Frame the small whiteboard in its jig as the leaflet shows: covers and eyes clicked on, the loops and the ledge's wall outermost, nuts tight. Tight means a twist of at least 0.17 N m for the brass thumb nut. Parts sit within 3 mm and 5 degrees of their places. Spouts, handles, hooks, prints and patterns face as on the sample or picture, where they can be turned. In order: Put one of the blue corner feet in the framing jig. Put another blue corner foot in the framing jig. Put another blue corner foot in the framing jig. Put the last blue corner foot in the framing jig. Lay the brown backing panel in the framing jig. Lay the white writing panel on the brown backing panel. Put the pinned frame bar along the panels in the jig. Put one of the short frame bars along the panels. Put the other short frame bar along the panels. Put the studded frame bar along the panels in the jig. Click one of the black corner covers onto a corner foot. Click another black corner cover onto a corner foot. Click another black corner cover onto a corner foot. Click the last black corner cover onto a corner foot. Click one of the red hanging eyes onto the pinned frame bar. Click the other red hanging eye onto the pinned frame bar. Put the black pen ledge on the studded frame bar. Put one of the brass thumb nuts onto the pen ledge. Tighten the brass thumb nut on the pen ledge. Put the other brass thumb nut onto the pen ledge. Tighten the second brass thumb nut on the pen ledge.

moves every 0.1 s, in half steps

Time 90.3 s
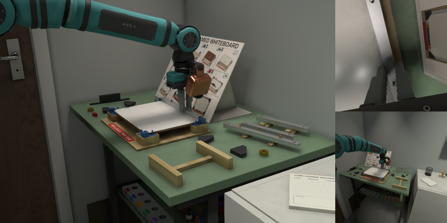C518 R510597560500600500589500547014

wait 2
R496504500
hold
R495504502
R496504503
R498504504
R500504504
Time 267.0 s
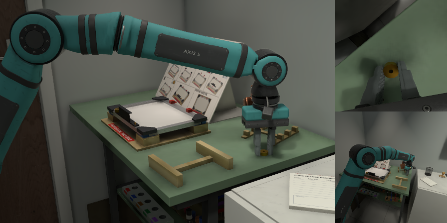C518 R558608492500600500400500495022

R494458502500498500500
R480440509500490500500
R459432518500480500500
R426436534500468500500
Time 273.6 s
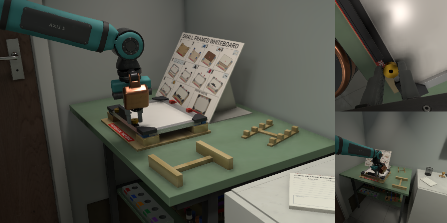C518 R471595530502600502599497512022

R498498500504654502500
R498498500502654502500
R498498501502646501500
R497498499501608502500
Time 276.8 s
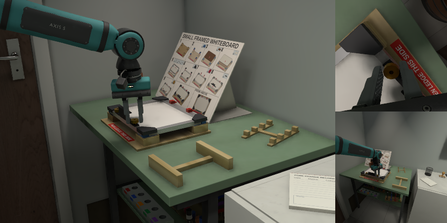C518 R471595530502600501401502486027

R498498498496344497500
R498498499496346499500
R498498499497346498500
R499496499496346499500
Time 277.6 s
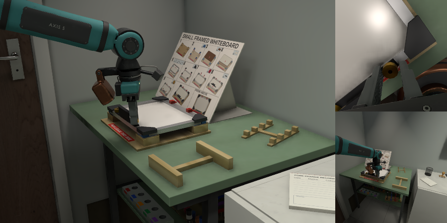C518 R471595530502600501504501400027

hold
hold
hold
R498498500502546500473
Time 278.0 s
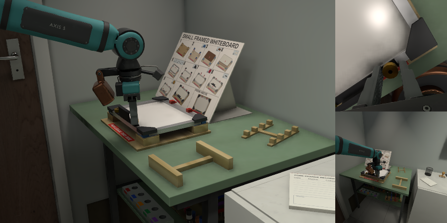C518 R471595530502600501508501400027

R498498500502592500500
R498498500502632500500
R498498500502648502500
R498498499502652501500
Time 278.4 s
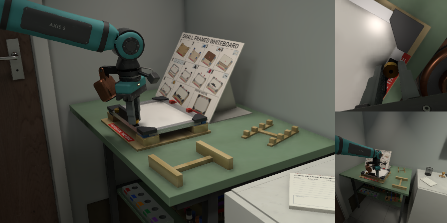C518 R471595530502600501464502407023

R499498498503654501500
R499498498503656500500
R498498499503656500500
R498498499504656502500
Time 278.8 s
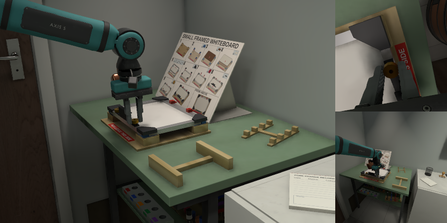C518 R471595530502600501407502462023

R498498499504656501500
R498498500502656502500
R498498498502656502500
R497498499503656501500
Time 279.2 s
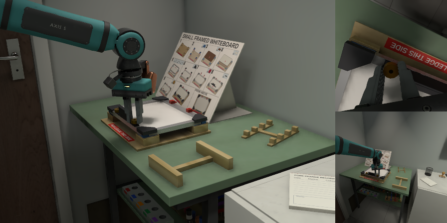C518 R471595530502600501414501551023

R497498499503656501500
R497498500501656501500
R497498498502656501500
R496498498501656503500
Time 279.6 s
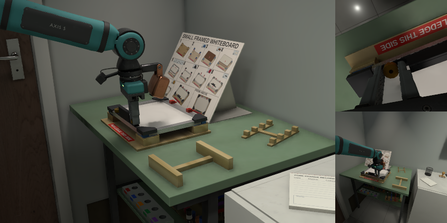C518 R471595530502600502479499598023

R496498499502656502500
R496498500502656502500
R498498498502656502500
R497498499502654504500
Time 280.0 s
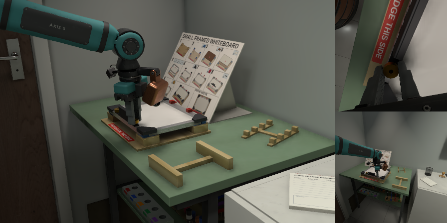C518 R471595530502600502558497582023

R497498500502654503500
R497498500503656503500
R497498501503656502500
R498498499503656503500
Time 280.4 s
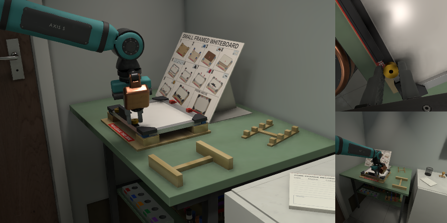C518 R471595530503600501599497513023

R498500500504656503500
R498500500504656504500
R498498501505648503500
R497498499504610503500
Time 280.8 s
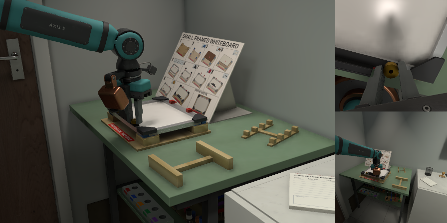C518 R471595530503600501583498445023

hold
R497498500501528501500
hold
hold
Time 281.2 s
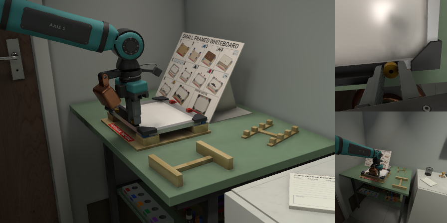C518 R471595530503600501557499418023

hold
R498498499500456500510
R498498499500410500505
R498498499498370499500
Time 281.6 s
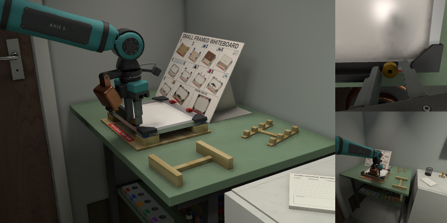C518 R471595530502600501569499428033

R497498500499352499500
R497498500496346498500
R498498501497344497500
R498498500497344497500
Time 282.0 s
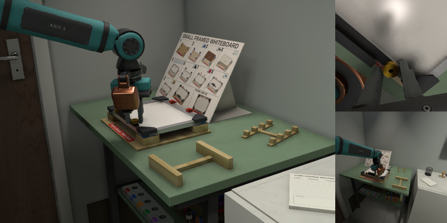C518 R471595530502600501600498498028

R498498500498344498500
R498498500496344497500
R498498499496344498500
R498498499497344498500
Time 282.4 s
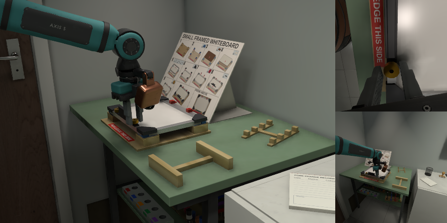C518 R471595530502600501569498572028

R499498499497344497500
R499498498498346497500
R497498499497346497500
R498498500498344498500
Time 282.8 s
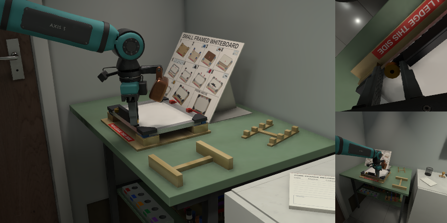C518 R471595529502600501494499600028

R498498500496344498500
R498498499496344499500
R498498499496344498500
R498496499498344499500
